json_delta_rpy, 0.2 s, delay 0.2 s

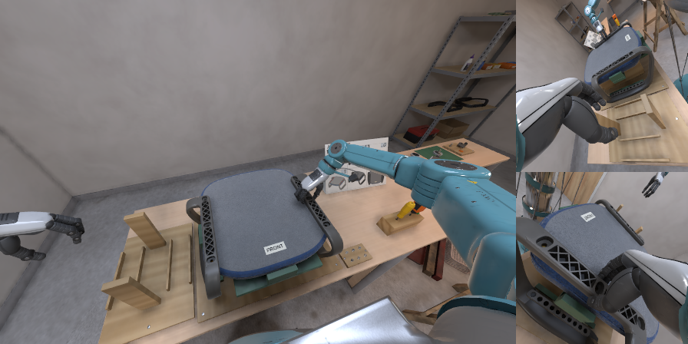R 472 -352 249, 0 -5 -100, 0 100 -5, 35, tips 16 20 124, 21 70 125, 4 70 125. L 425 371 386, 0 0 -100, -39 92 0, 50, tips 15 -14 124, 21 -79 125, 4 -79 125. Base. Head -17 41. Camera 102 -25 788, 72 -22 -66, -30 -95 0

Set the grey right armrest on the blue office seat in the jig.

{"right": {"grip": 0.43, "thumb": {"thumb_x": -0.2, "thumb_y": -2.7, "thumb_z": 0.3}, "index": {"index_x": 0.0, "index_y": 2.8, "index_z": 0.0}, "middle": {"middle_x": 0.0, "middle_y": 2.7, "middle_z": 0.0}}}
